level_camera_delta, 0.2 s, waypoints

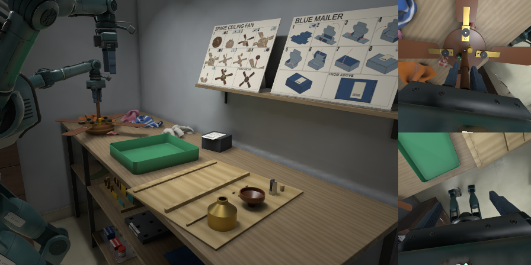R -313 53 1022, 0 100 0, 44 0 -90, 110. L -608 271 1700, 0 100 0, -40 0 -92, 28. Base. Camera 477, 0 26 96, 100 -1 0

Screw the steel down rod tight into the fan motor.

R500500500 L500501500500443500500
